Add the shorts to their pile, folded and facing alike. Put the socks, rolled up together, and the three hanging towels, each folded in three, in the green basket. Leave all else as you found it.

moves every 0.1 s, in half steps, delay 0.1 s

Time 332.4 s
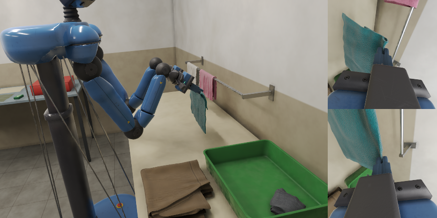C520 R544590550580557518556418512004e456620515 L534590595580558518556418513004e439619593

hold
hold
hold
hold
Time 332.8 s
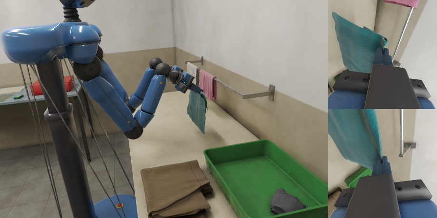C520 R544590550580557518556418512004e456620515 L534590595580558518556418513004e439619593

hold
hold
hold
hold
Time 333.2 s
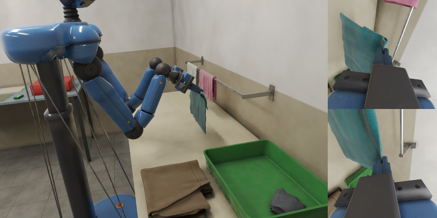C520 R544590550580557518556418512004e456620515 L534590595580558518556418513004e439619593

hold
hold
hold
hold
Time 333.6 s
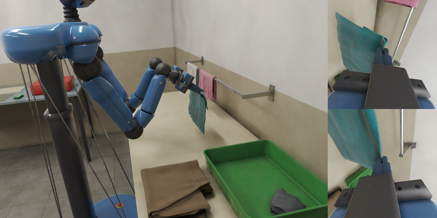C520 R544590550580557518556418512004e456620515 L534590595580558518556418513004e439619593

B500498500
B500494500
B500487500
B500478500
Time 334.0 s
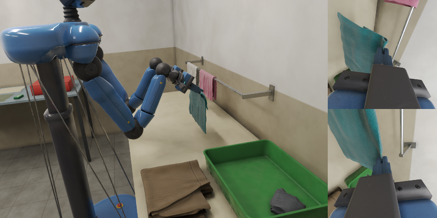C520 R544590549580557518556418512004e456620513 L534590593580558517556418513004e440619590

B500469499
B500462499
B500456499
B500451500
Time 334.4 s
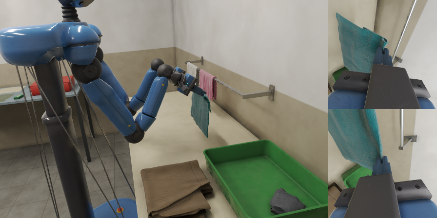C520 R548590534580557517556418512004e460620497 L538590579580558517556418513004e443619575

B500446500
B499443499
B499441499
B500440499
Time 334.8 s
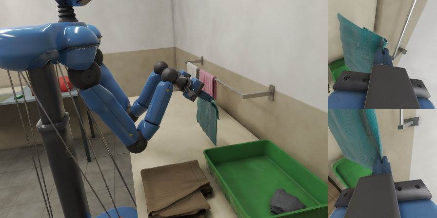C520 R553590510580558517556418512004e465620472 L543590555580558517556418513004e448619550

B500439499
B500440499
B500443500
B500446500
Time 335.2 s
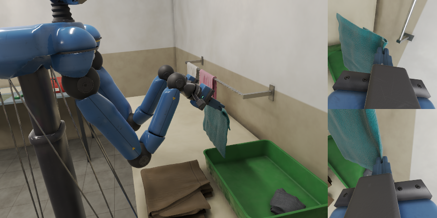C520 R559590483580557517556418512004e471620446 L549590528580558517556418512004e454619524

B499450499
B499456499
B500463499
B500469500
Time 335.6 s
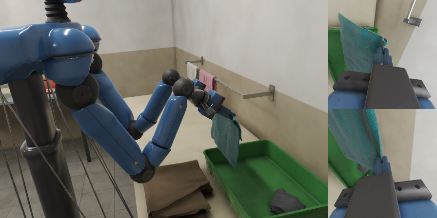C520 R563590462580557517556418511004e474620427 L553590507580558517557418512004e458619505

B500477500
B500485500
hold
hold
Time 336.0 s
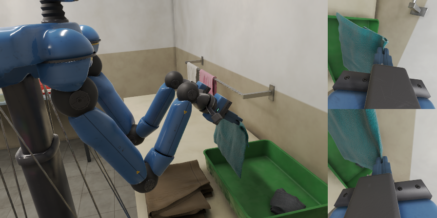C520 R565590453580557517556418511004e476620419 L555590498580558517557418512004e460619497

hold
hold
hold
hold
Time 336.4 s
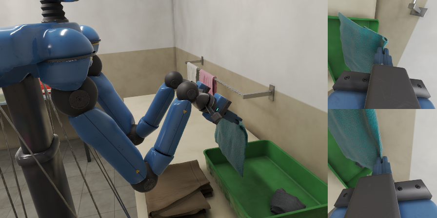C520 R564590454580557517556418512004e476620420 L555590499580558517556418512004e460619498

hold
hold
hold
hold
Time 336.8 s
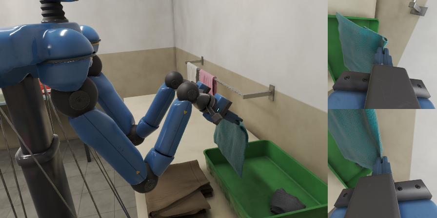C520 R565590453580557517556418512004e476620420 L555590498580558517557418512004e460619498

hold
hold
hold
hold
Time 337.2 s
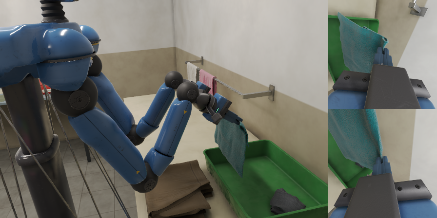C520 R565590454580557517556418512004e476620420 L555590498580558517556418512004e460619498

hold
hold
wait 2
R517500495500500500500 L515500495500500500500
R534500492500498502500 L532500491500498502500
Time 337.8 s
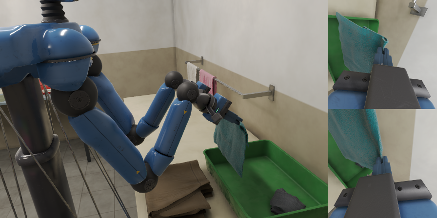C520 R566590453580558517556418512004e477619420 L556590498580558517557419512004e461618497

R540500491 L538500492
R538502492500500502500 L538502494
R533502496498500502500 L533502496500500502500
R531502499498498502500 L529502499
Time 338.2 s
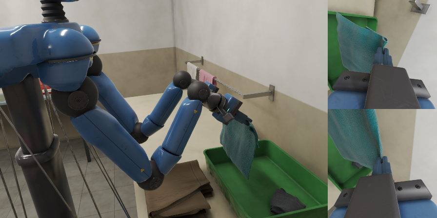C520 R574590452578560517558420513004e482617420 L564590497578560517558420513004e466615496

R528508501499498504500 L528506503499498504500
R530512503499500504500 L530512505499500506500
R530520505499500506500 L530522505499500506500
R529528507499500506500 L527530507499500506500
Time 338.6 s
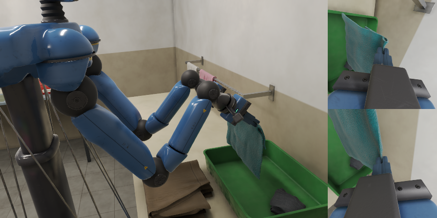C520 R581593452576563517561422514004e486615420 L571593497576563517561422514004e470613497

R523534508499500506500 L523534508499500506500
R517536505499500506500 L519534507497500506500
R510536502497500508500 L511536504497500508500
R504536501496500510500 L504536501498500510500
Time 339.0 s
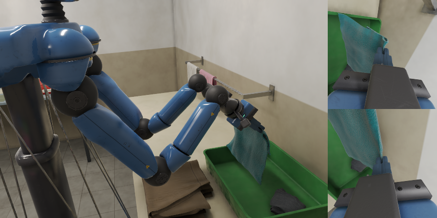C520 R585601454572567517565426515004e487614420 L575601499572567516565426515004e471612498

R502540500498500512500 L502540500498500512500
R502542500498500512500 L502542500498500512500
R500542500498500512500 L500544500498500512500
R498542500496500513500 L498542500496500513500
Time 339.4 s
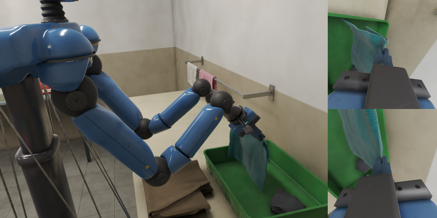C520 R586610454566573515571432516004e487614419 L576611499566573515571432516004e471612498

R494542499496500513500 L494540499496500513500
R488538498498500512500 L488538498498500512500
R477536494498500510500 L477538494498500510500
R467536490498500510500 L465536492498500510500
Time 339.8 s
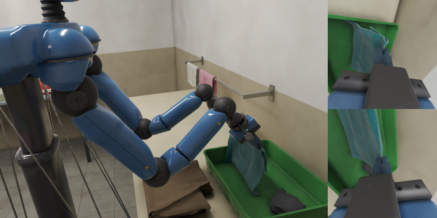C520 R583620453560579514577439518004e486615419 L573620498560579514577439517004e469613499

R459534491496500511500 L457534491498500512500
R455532490496500511500 L455532490498500512500
R455532490498500510500 L457532491498500510500
R459532491498500510500 L459532491496500510500
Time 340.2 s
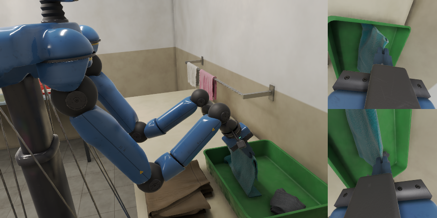C520 R574627451554583512581445519004e479619417 L564627496554583512581445518004e463617499

R463530492498500512500 L463532492496500511500
R467528492498500510500 L467528492498500510500
R467528492496500510500 L467528492498500510500
R467528492496500510500 L467528492498500510500
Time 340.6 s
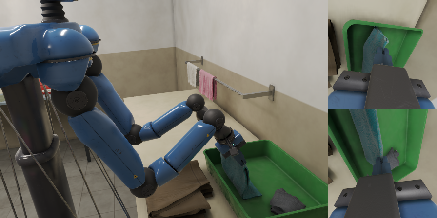C520 R566634449548587511585451520004e475621415 L556634494548587511585451519004e458620499

R469526493498500510500 L469526493498500510500
R469524493498500510500 L469524493498500510500
R469524493498500510500 L469524493498500510500
R471522493499500508500 L470522495498500510500
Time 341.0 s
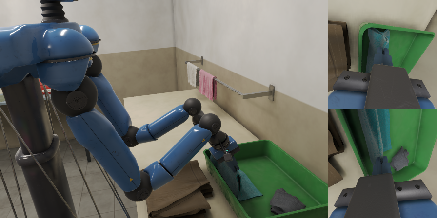C520 R559639448542590510588457520004e470623413 L549639493542590510588457520004e454622499

R483512495497500506500 L482512497
R494504499
hold
hold
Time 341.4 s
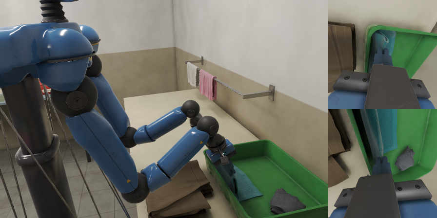C520 R557641447540591509589459521004e469624413 L547641492540591509589459520004e453622499

hold
hold
hold
hold
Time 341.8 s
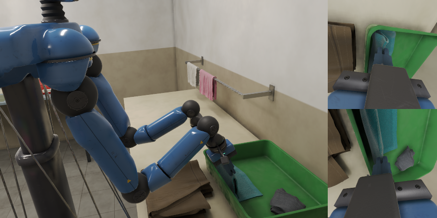C520 R557641447540591509589459521004e469624413 L547641492540591509589459520004e453622499

hold
hold
hold
hold
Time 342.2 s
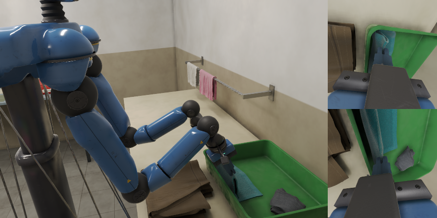C520 R557641447540591509589459521004e469624413 L547641492540591509589459520004e453622499

R504508499500500502500 L504510501500500502500
R508518499 L508520499499498504500
R512522500501500504500 L512522500
R514524500 L514522500497500504500
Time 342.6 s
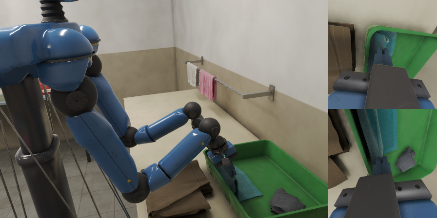C520 R559644447538592509590461520004e470623413 L549644492538592509590461521004e454622499

R516522501499500504500 L516522501
R518522501499500504500 L518522501499500504500
R520524503499500504500 L522524504499500506500
R523524506499500506500 L523524506
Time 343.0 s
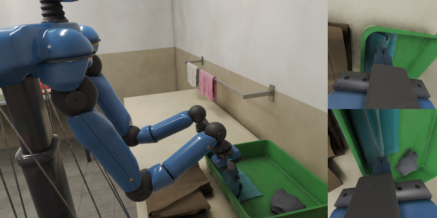C520 R563650448536593509591463520004e473622413 L553650493535593508591464521004e457620500

R527524507 L527524507499500504500
R529524507499500504500 L527524507499500506500
R527524507497500504500 L529522507
R527520507497500504500 L527520507499500504500
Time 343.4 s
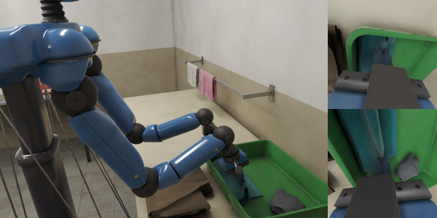C520 R569655449533594508592467521004e478620415 L559655494532594507592467521004e463617500

R527518507499500504500 L527518507499500504500
R527516507499500504500 L527518507
R528516505499500504500 L527516507500500502500
R526514504 L527514507499500504500
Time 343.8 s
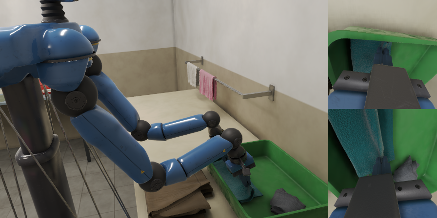C520 R575659451530595507593469521004e485616417 L565659496530595507593469521004e469614500

R525512506500500502500 L523512506
R524512504499500504500 L523510506500500502500
R522508504 L521510506500500502500
R519508505 L520508503498500502500
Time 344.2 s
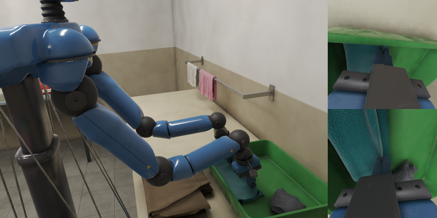C520 R581662452528596507593471521004e490613419 L571662497528596507593471521004e475610500

R517508505500500502500 L518506503
R518506503 L517506505500500502500
R518504503 L517506505
R515504505 L513504504500500502500
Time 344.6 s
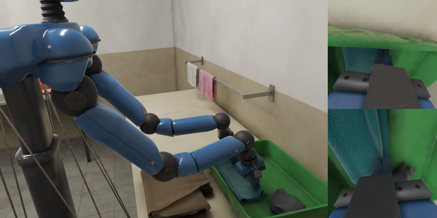C520 R585664453527596507594472521004e494609420 L575664498527596506593472522004e479606501

R508502503500500502500 L508502501
L502500500
hold
hold
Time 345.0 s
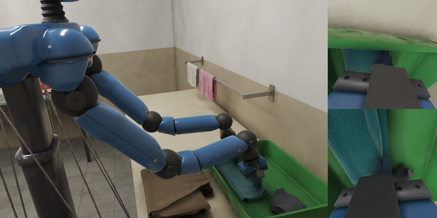C520 R586664453527596507594472521004e496608421 L576664498527596506594472522004e480605501

R498500500500500500510 L500500500500500500510
R500502500498500500514 L500500500500500500514
hold
R500498500500500500521 L500500500500500502521
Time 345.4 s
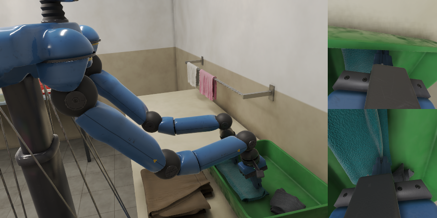C520 R586664453527596506594472521004e495608421 L576664498527596506594472522010e480605501

hold
R500498500500500502508 L502496500
R504498501 L504494501
R508494501 L508494501
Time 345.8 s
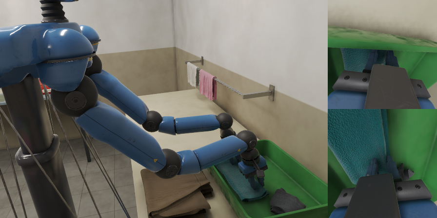C520 R586664453527596506594473521025e496608421 L576664498527596506594473522025e481604501

R512492502500502498500 L511492504502500498500
R514490502501500496500 L513490504503500496503
R513484504501500496503 L514484502501500496500
R513478504501500494506 L514478502501500496506
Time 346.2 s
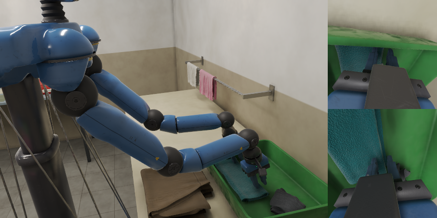C520 R589662454529596506593471521028e498606422 L579662499528596507593471521025e483603501

R510468502501500492500 L508468501501500492500
R502460500502500488504 L502460500502500488505
R494446499503500484500 L494448499503500484500
R488436498505500483506 L488434498505500483505
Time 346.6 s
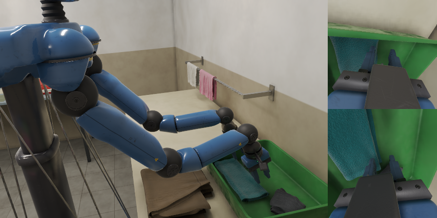C520 R590653454537593508590462520035e495609421 L580653499536593508590463521036e479606500

R486430498505500483500 L486428498505500483500
R485430495503500482509 L485430495505500483509
R481432495504500478500 L481434495506500479500
R475434494507500473510 L475436494507500473510
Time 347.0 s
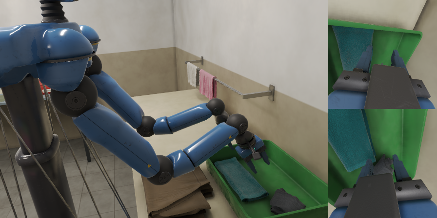C520 R587637453550586511584449519050e487614419 L577637498550586512584449519050e472612500

R467436492507500471500 L467436494507500471500
R465438492507500473500 L465438492507500473500
R476462496505500483500 L477462494503500482500
R494488499501500494500 L494488499
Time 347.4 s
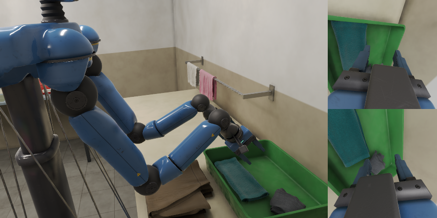C520 R580625452565574515573433516060e478620416 L570625497565575515573433517060e462618499

hold
R504504501
hold
hold
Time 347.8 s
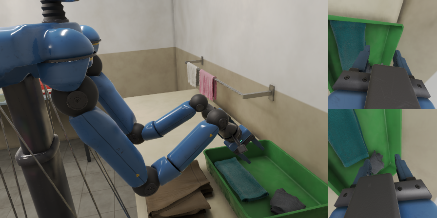C520 R581626452565574515573433516060e478620416 L571626497565575515573434517060e462618499

R496498499
L498498498
hold
hold
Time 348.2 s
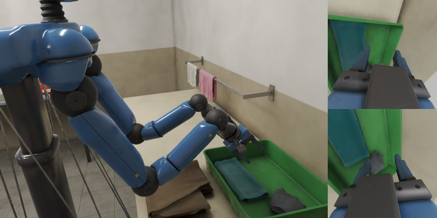C520 R580626452565574515573433516060e477620416 L570625497565575515573433517060e462618499

hold
hold
B500501500
B500505500
B500511500
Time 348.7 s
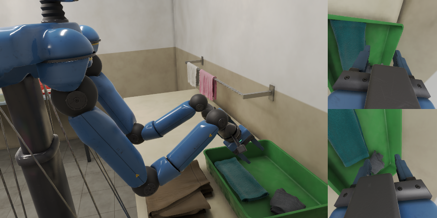C520 R580626452565574515573433516060e477620416 L570625497565575515573433517060e462618500

B500517500
B500523500
R497498506 B500528500
B501533500
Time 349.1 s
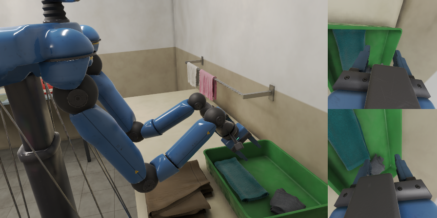C520 R579626460565574515573433516060e475620426 L569625505565575515573433517060e460618509

B501538501
B500543501
B500547500
B500551500
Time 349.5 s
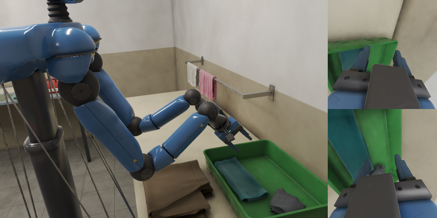C520 R575626477565574515573433516060e472620444 L565626522565575515573434517060e456618527

B501555501
B501558501
B501561500
L500500502 B500563500
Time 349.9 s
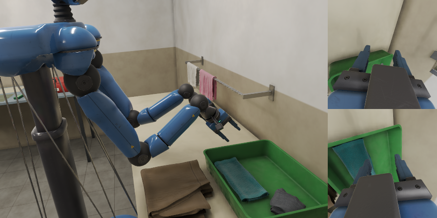C520 R570626502565574515572433517060e467620469 L560625547565575515573433517060e451618552

B500565501
B500566501
B501568501
B501568501
